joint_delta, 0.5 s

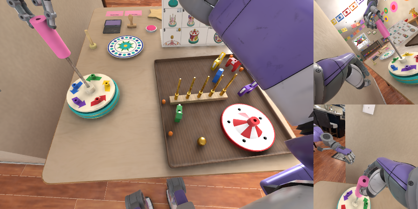R joints 126 5 -68 59 102 -75 0, 562 136 1049, -29 15 -95, 49 87 -1, 28, tips 15 23 124, 23 67 126, 6 65 125, -11 43 56. L joints 95 94 -79 108 148 -16 -67, 519 362 909, 43 -24 -87, -76 42 -50, 10, tips 15 -34 125, 21 -60 126, 4 -59 125, -12 -60 122. Torso joints 341. Base. Head -18 59. Camera 174 -21 1205, 48 -16 -86, -31 -95 0

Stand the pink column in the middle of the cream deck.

R448517481538475540497485t500521494i499489497m500489496r500500500 L500499499499502501498501t500500500i500500500m500500500r500500500 B500500500
